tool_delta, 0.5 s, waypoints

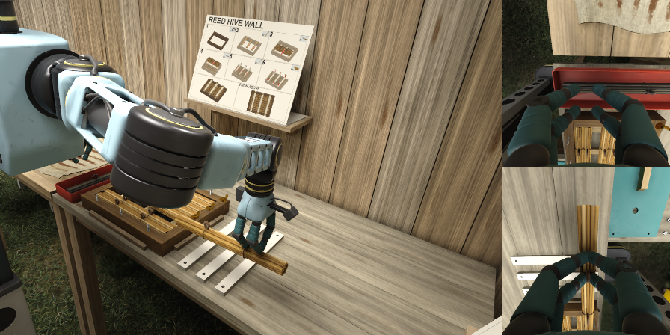R 39 474 593, 0 100 0, -58 0 -82, 0, tips 19 -2 130, 19 7 131, -19 11 131, -19 -5 131. L -560 508 1043, -1 100 0, 57 1 82, 16, tips 19 16 131, 19 -16 131, -19 -16 131, -19 16 131. Base. Camera 633, 3 44 90, 100 -7 0

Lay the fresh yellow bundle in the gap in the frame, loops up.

R410485500t500498500i500499499m500495498r500506498 L500500500500500500501t500500500i500499500m500500500r500500500 B500500500
